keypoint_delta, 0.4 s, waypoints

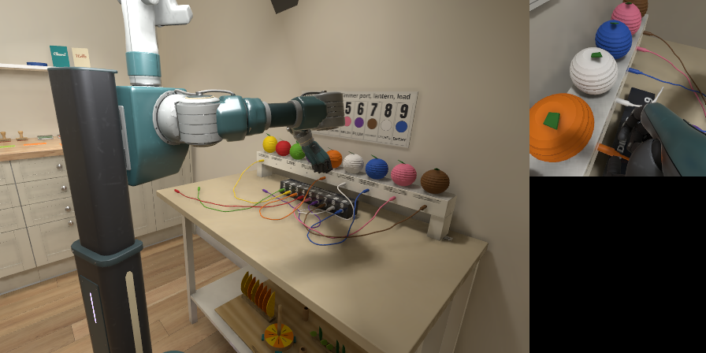R 240 300 1111, 18 85 49, 63 28 -73, 12, tips 18 28 107, 17 66 108, 7 43 74, -10 40 66, -21 40 59. Base. Camera 442, 1 29 96, 100 -2 0

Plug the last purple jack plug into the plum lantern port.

R428496513447507488474502508t500498500i500501500m500500500r500500500l500500499 B500500500
